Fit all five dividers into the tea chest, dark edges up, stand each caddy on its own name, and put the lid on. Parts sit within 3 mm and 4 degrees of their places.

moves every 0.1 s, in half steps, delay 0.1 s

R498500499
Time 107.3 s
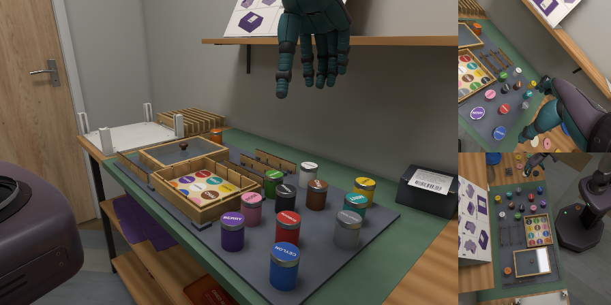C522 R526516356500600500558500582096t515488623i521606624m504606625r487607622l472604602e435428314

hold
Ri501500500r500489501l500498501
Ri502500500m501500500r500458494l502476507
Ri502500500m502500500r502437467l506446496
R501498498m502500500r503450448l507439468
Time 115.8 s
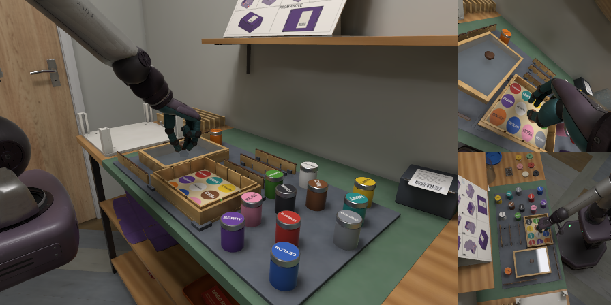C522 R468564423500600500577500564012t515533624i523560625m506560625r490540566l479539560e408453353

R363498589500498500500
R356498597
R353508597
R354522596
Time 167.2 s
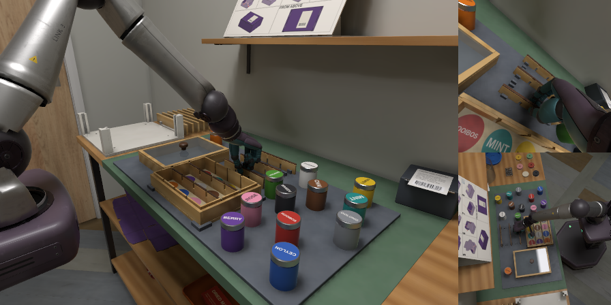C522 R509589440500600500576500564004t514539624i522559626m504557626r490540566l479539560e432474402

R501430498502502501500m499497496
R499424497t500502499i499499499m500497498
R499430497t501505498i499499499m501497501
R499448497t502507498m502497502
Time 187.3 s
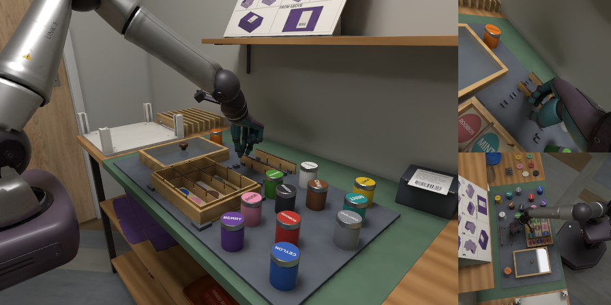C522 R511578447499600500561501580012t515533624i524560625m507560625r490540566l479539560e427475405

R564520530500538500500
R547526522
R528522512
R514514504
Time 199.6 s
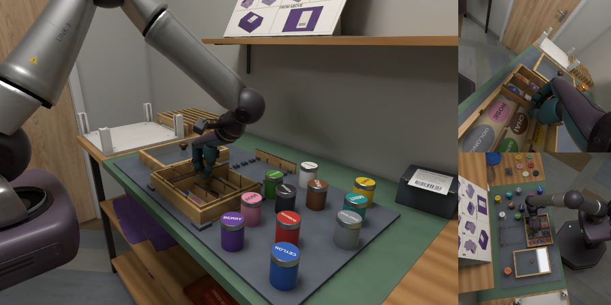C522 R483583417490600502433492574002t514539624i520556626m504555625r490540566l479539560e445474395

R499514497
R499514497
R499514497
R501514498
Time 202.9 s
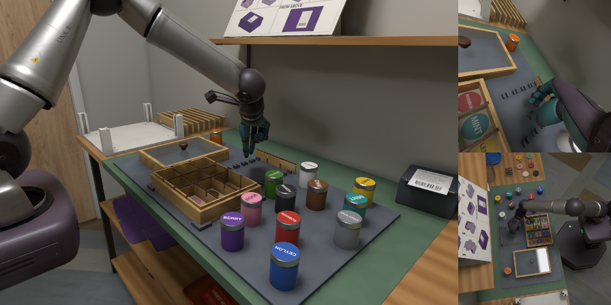C522 R514576445496600502531499595013t515533625i523560626m506561625r490540566l479539560e439477402

R571502560496574495500
R574504562496572495500
R577508566498562496500
R575516565498548496500
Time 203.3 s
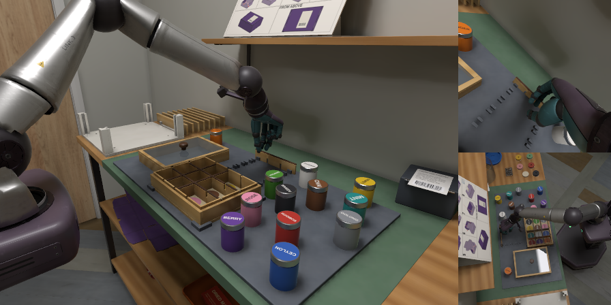C522 R526577454498600501565501576013t515533625i523560626m506561625r490540566l479539560e435484412

R559526553499530497500
R542534535
R522526518
hold
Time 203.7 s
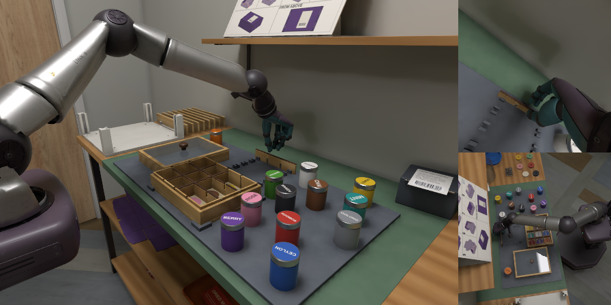C522 R535581463499600500577501564013t515533625i523560626m506561625r490540566l479539560e436497421

hold
hold
R499500497
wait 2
R501516494500498500500
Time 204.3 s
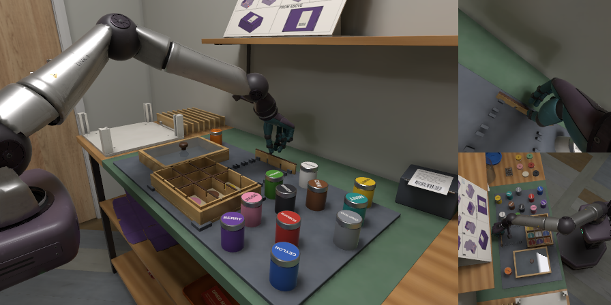C522 R536582464500600500577500563013t515533625i523560626m506561625r490540566l479539560e437499421

R501532491
R501544491498498499500
R500542496
R500528496
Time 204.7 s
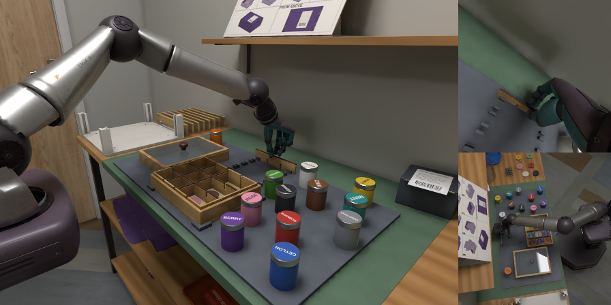C522 R536586463500600500577500564013t515533625i523560626m506561625r490540566l479539560e438500422

R499516497
hold
hold
hold
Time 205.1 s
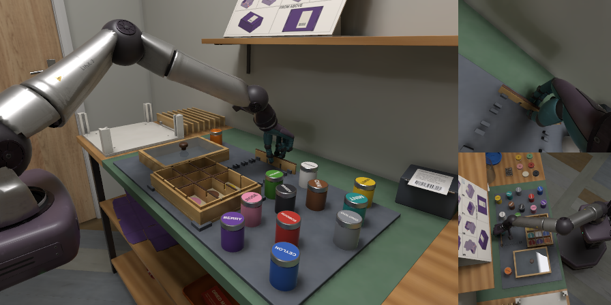C522 R536590463500600499577500564013t515533625i523560626m506561625r490540566l479539560e439502422

Rt500506500i498494500m498494500
hold
hold
hold
Rt500504499i499498499m499498500
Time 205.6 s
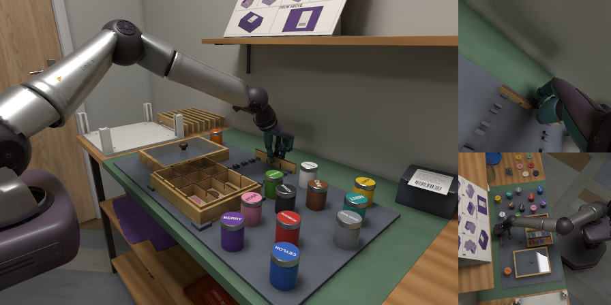C522 R536590463500600499577500564003t515537625i522555626m504556625r490540566l479539560e439502422

Rt500505498i499497498m499497500
Rt500507497i499498498m499496499
Rt501508496i499497498m500495498
Rt501509496i500496498m501495497
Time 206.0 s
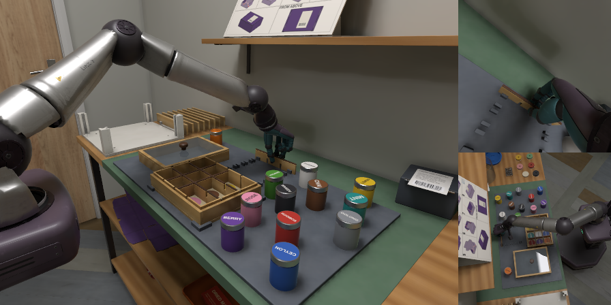C522 R536590463500600499577500564002t515538625i521555625m503555626r490540566l479539560e439502422

Rt501509497i500495499m502495497
hold
hold
hold
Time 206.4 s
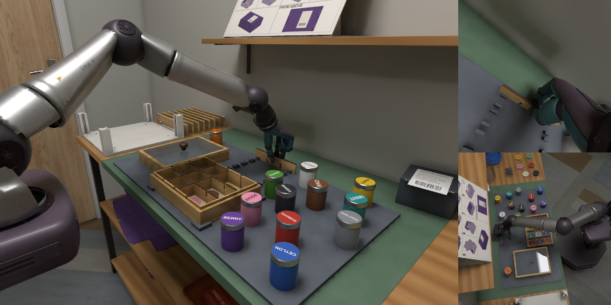C522 R536590463500600499577500564001t515538624i521554625m504554625r490540566l479539560e439502422

R499482497
R499462497
R499438497
R498424499502500501500
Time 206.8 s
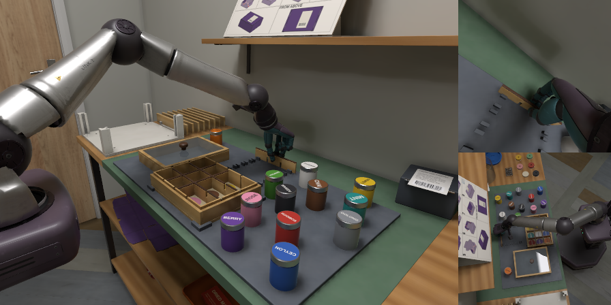C522 R536588463500600499577500564001t515538624i521554625m505554625r490540566l479539560e439501422

R499424497
R499436497
R500458496
hold
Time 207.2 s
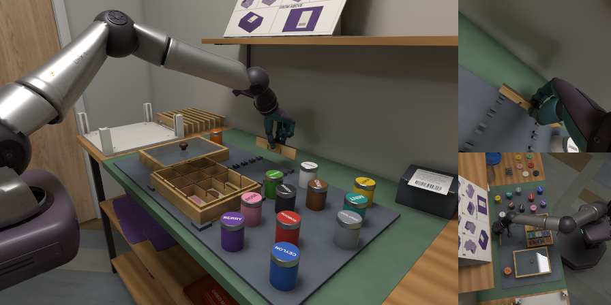C522 R536577463500600500577500564001t515538624i521554625m505554625r490540566l479539560e436497421

hold
hold
hold
R494486491503490499500
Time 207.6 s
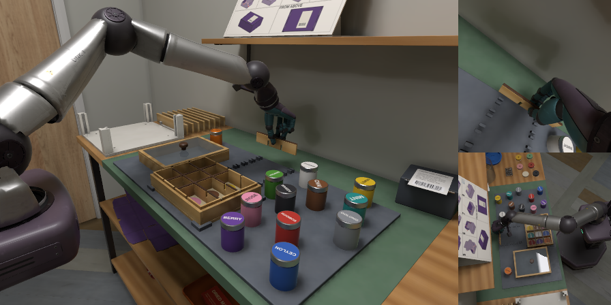C522 R536575463500600500577500564001t515538624i521554625m505554625r490540566l479539560e436496420

R487476483503480499500e510464473
R474470463503466499500e512442453
R462472448503452499500
R450480436503442499500
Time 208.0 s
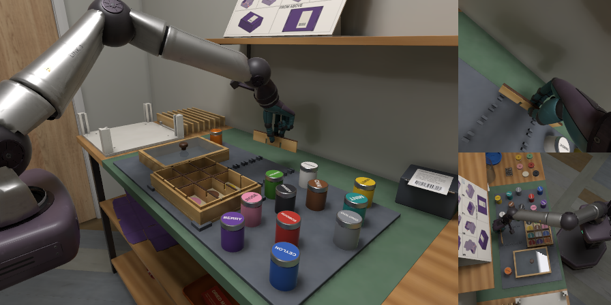C522 R534571460500600501569499573001t515538624i521555625m505554625r490540566l479539560e437492417

R446486431503434499500
R444492430503430499500
R446494431503428499500
R449496431503428499500
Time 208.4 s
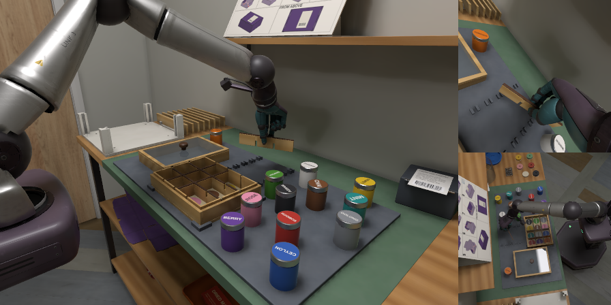C522 R525570449500600502539498592001t515538624i521555625m505554625r490540566l479539560e439481406

R449498431503428499500
R449500431503428502500
R449498434503428502500
R448500432502428501500
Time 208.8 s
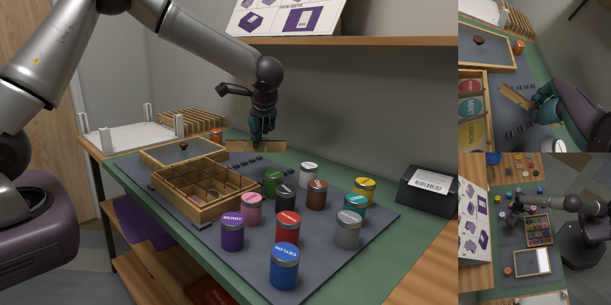C522 R517569439500600504500496600001t515538624i521555625m505554625r490540566l479539560e444477399

R449500431503428499500
R445500429503428499500
R443500425502428501500
R437500419502430501500
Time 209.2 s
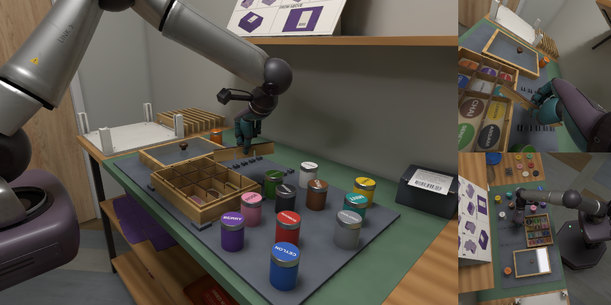C522 R509569429499600505462495592001t515538624i521555625m505554625r490540566l479539560e447476394

R432502411502434501500
R427510405502452501500
R427520405
R441530424
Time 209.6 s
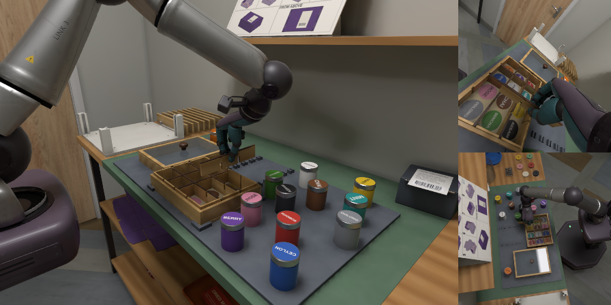C522 R498570415498600506434494575001t515538624i521555625m505554625r490540566l479539560e447474391

R462536448
R481528474
R493516489497500501500
hold
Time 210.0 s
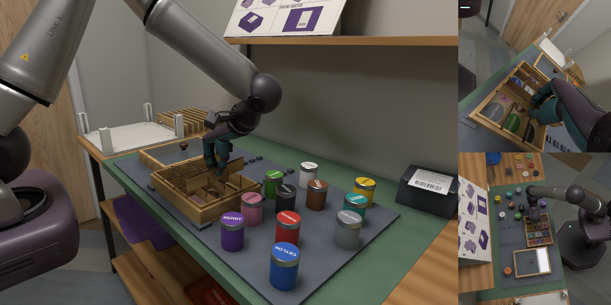C522 R492575407497600506432494573001t515538624i521555625m505554625r490540566l479539560e446472389

hold
hold
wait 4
R500504496
R500510496
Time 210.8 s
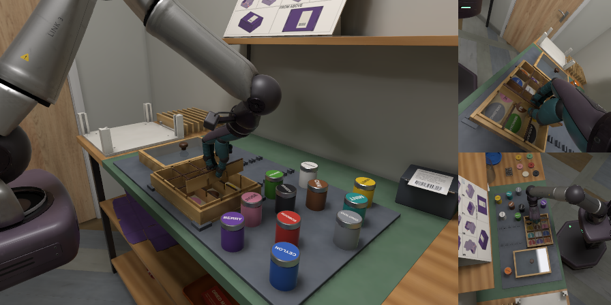C522 R492576407497600505432494573001t515538624i521555625m505554625r490540566l479539560e446472389

R497512498
R494512501
R497508501
R502506497
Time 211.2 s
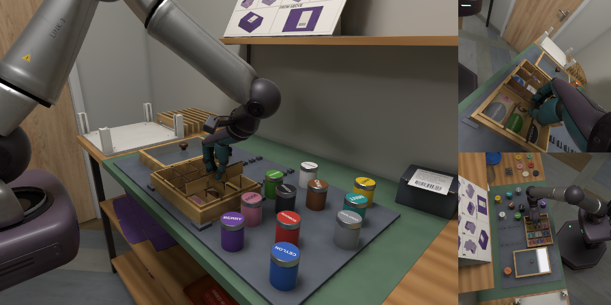C522 R492577407497600505432494573001t515538624i521555625m505554625r490540566l479539560e447473389

R501506498
R498506499
R498506499t499501500i501500500m499501500
R500504496t499502501i501499500
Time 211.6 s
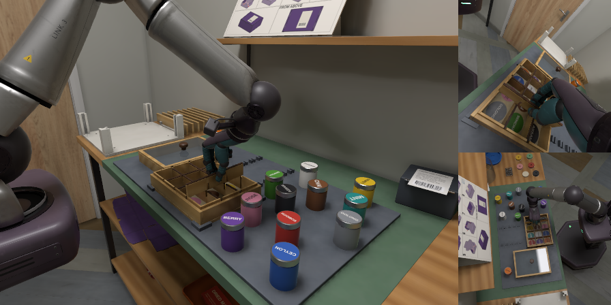C522 R492579407497600505432494573001t515538624i521555625m505554625r490540566l479539560e447473390

R499504497t499503501m498501501
R497504501t499505500
R498504499t500507499i499496499m499498500
R500502496t500507497i499495498m501498499
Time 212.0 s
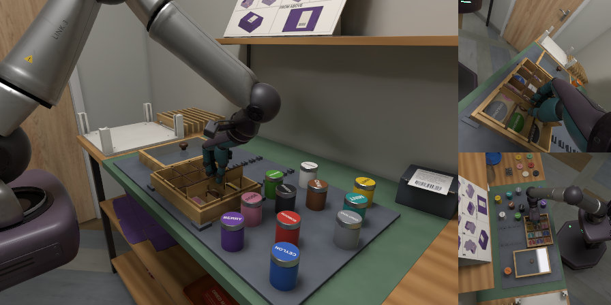C522 R492579407497600505432494573003t514539626i522556626m502556626r490540566l479539560e448474390

R500500496
R499500497
hold
hold
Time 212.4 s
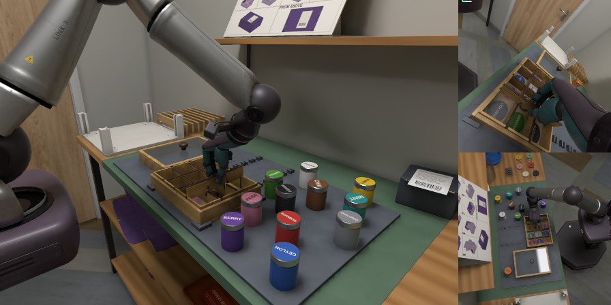C522 R492580406497600505432494573002t514539625i521555626m503555626r490540566l479539560e448474390

hold
R498498499
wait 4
R498498496
R496498495499502497500
R496500495498502499500
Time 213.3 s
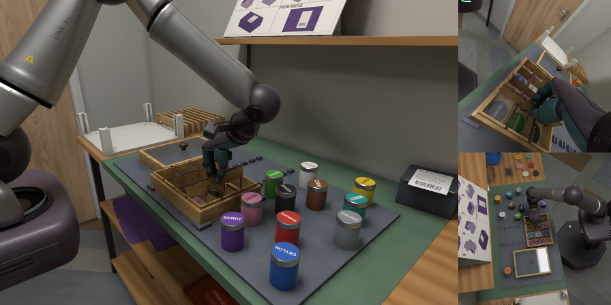C522 R492580407497600505432494573002t514539625i521555626m503555626r490540566l479539560e448474390

R497502498497500501500
R500504500498500503500
R500504500498500503500
R500504500
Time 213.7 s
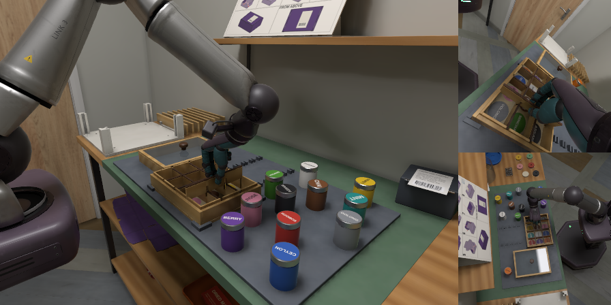C522 R491580406497600504433495574002t514539625i521555626m503555626r490540566l479539560e448474390

R500504500
R500508500
R501510498
R499514497
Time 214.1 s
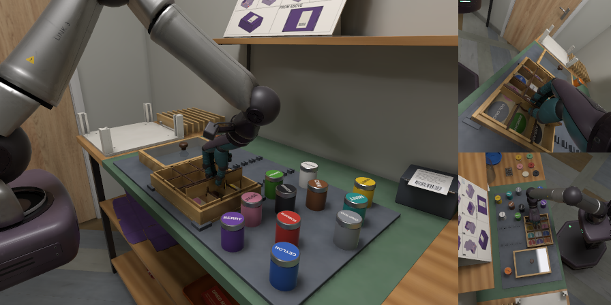C522 R491581407496600503433495574002t514539625i521555626m503555626r490540566l479539560e448474391

R499514497
R498514499
R498514499
R498514499
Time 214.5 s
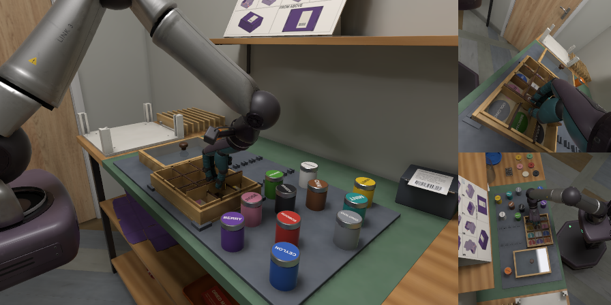C522 R491583406496600503433495574002t514539625i521555626m503555626r490540566l479539560e450476391

R499514497
R501514498
R501514498
R499514497
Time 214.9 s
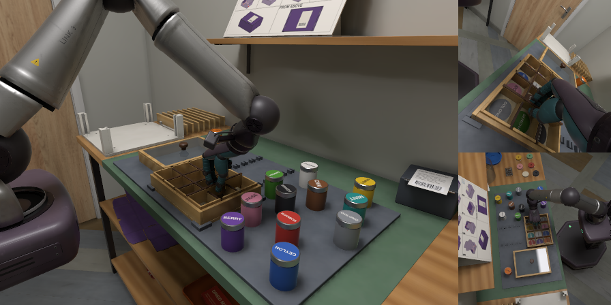C522 R491586406496600503433495574002t514539625i521555626m503555626r490540566l479539560e451477392

R499514497
hold
R498504499
hold
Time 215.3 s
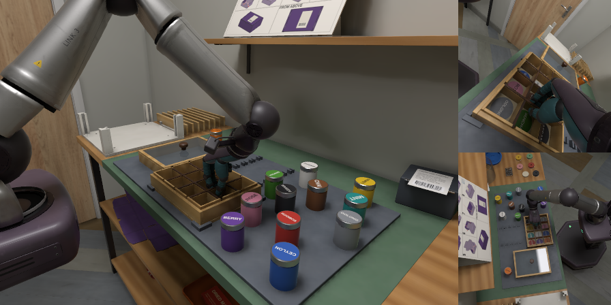C522 R492588406496600503433495574002t514539625i521555626m503555626r490540566l479539560e452478393

Rt500501499i500498500m501498499
Rt500502499
Ri499497499m501497498
Rt500502499i500498499m500499499
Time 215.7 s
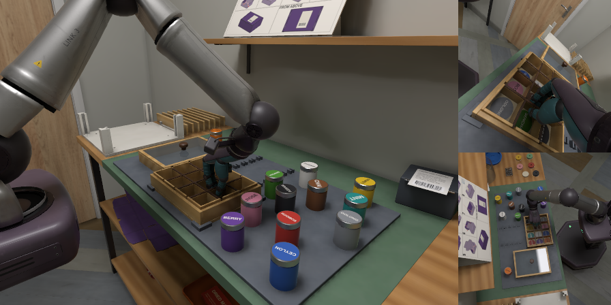C522 R492588407496600503433495574003t514538624i521555626m504555625r490540566l479539560e452478393

Rt500501500i500501500m499500500
Rt500498500i500503500m499503501
Rt500496500i500505500m499505501
R499490497t500496500m499505500
R499474497498500499500i501503500m501503500
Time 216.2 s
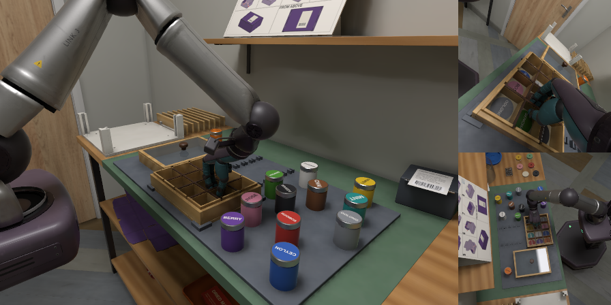C522 R491588406496600503433495574009t514535624i521559626m503558626r490540566l479539560e452478393

R494456491498502496500t501499500i502501500m502501500
R481446477498504496500
R467452458496506495500m502500500
R455468444i501500500
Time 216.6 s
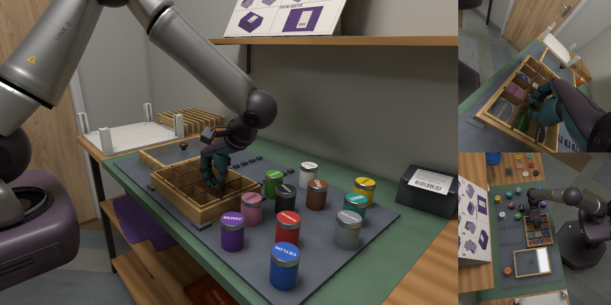C522 R490582405498600502434497575012t514533624i523560626m505560626r490540566l479539560e448474391

R453488443495504497500
R463504454
R475510468497502498500
hold
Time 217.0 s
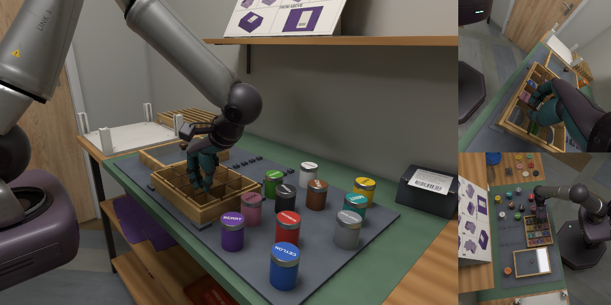C522 R484580396500600500435500576012t515533624i524560626m506560626r490540566l479539560e442469387

hold
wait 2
R498500499
R498504499
R498508499
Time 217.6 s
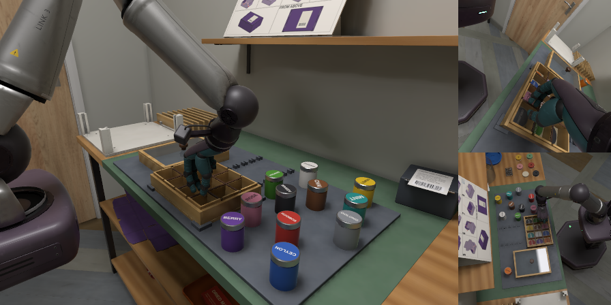C522 R483581395500600499435500576012t515533624i524560626m506560626r490540566l479539560e442468386

R499510497
R499510497
R499510497
R498510499
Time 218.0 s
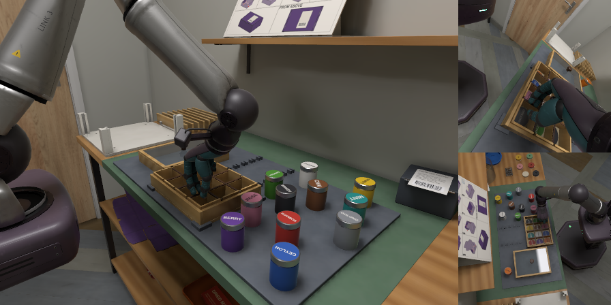C522 R483582395500600499435500576012t515533624i524560626m506560626r490540566l479539560e442469387

hold
R501508498m500501500
R501498498
Ri500502500m500502500
hold
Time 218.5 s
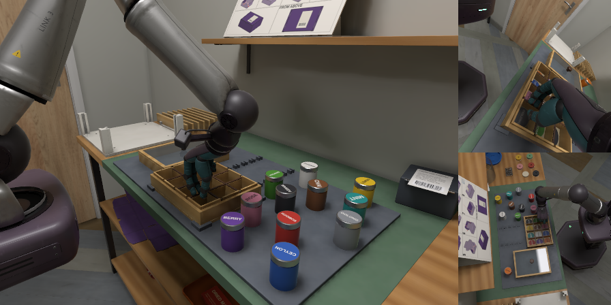C522 R483583395499600500435500576011t515533624i524559625m506560625r490540566l479539560e443469387

R499500497
hold
hold
hold
hold
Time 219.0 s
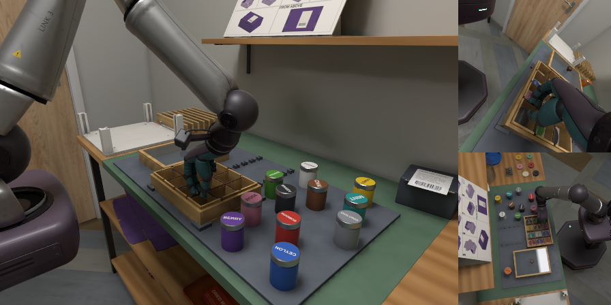C522 R483583395500600500435500576012t515533624i524561625m506561625r490540566l479539560e443469387

Ri500500501
R501486498t500488500i500514501m500512501
R505466496t500476500i501528500m500524500
R525440490501504498500t500474500i500531498m500525500
R556422478501510498500i500516499
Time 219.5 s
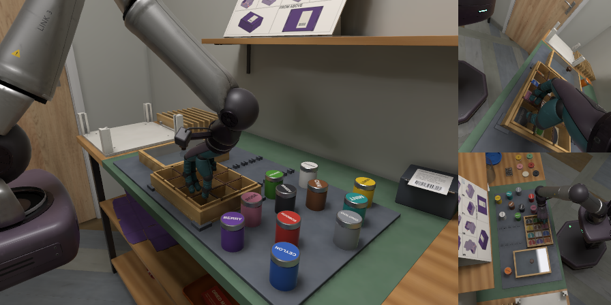C522 R483581395500600499435500576035t515523625i524574626m506572626r490540566l479539560e442468386

R596426463500520500500i500503500
R629446450502530501500
R653472442502540501500i500498500
R665488437500544500500
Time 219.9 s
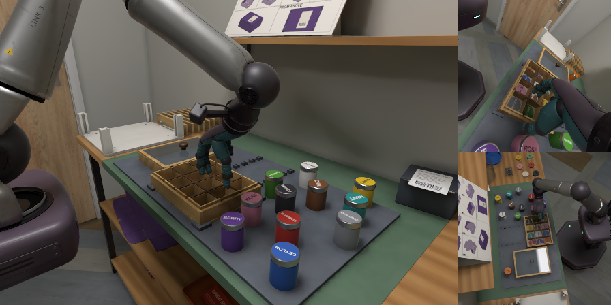C522 R495570391500600500442500582068t515505625i524589625m506588625r490540566l479539560e444468383

R669496435500548500500
R669500435501548498500
R668500437501548498500
R668502437501546498500
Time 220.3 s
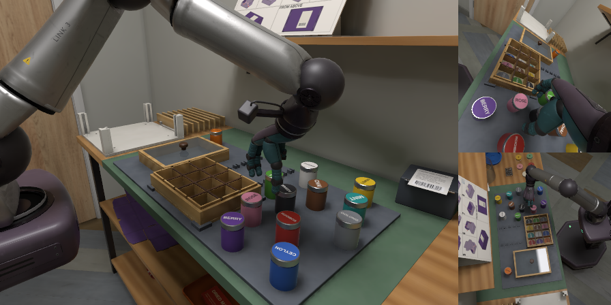C522 R522568381499600500465500594068t515505625i524588625m506588625r490540566l479539560e461478381

R662506440501540498500
R650516444501530498500
R620528454501520498500
R583536469
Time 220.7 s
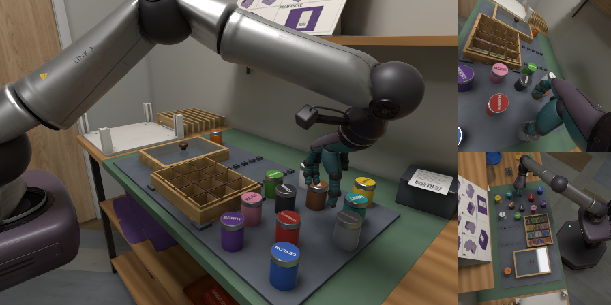C522 R548569372499600500487500599068t515505625i524588625m506588625r490540566l479539560e477492372

R545534483
R520522494
hold
hold
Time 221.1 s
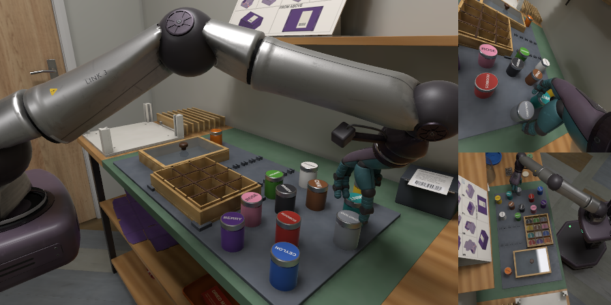C522 R559574368499600501491499600068t515505625i524588625m506588625r490540566l479539560e484502366

hold
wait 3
R496498502
hold
hold
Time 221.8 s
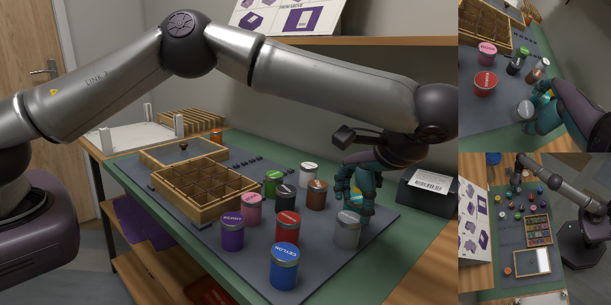C522 R559575368500600501491499600068t515505625i524588625m506588625r490540566l479539560e484502366

hold
hold
R496514500498500499500t500504500i500494500m500495500
R496532500
R496544500t500504500i500494500m500495500
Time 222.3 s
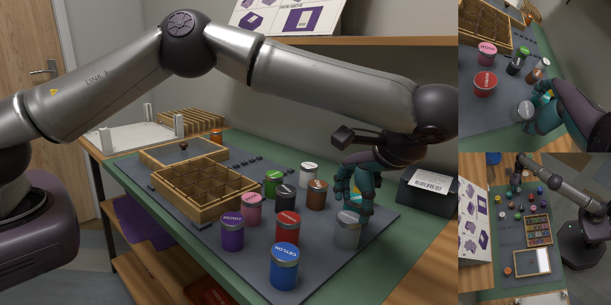C522 R559576368500600500491500600064t515507625i524585625m506586625r490540566l479539560e484502366

R497542501t500504500i500495500m500495500
R497528501t500504500i500495500m500495500
Rt500504500i500495500m500495500
R498504499t500504500i500495500m500495500
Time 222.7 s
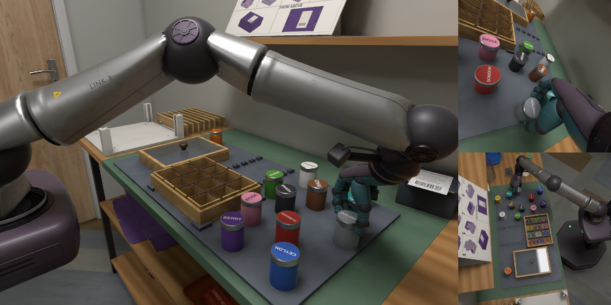C522 R559582368500600500491500600053t515512625i524578625m506580625r490540566l479539560e485505367

Rt500504500i500495500m500495500
Rt500504500i500495500m500495500
Rt500505500i499500500m500495500
Rt500499500i500501500m500495500
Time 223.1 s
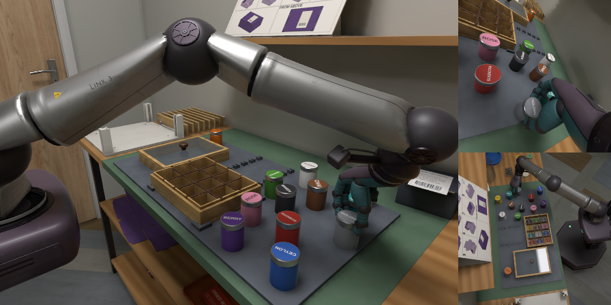C522 R559582368500600500491500600044t515515625i524574625m506574625r490540566l479539560e485505367

Rt500503500i500498500m500499500
Rt501509499i500495500m500497499r500500498l500500498
Rt501515498i499493499m500495498r500500497l501500497
Rt501515498i499493499m500494498r500500497
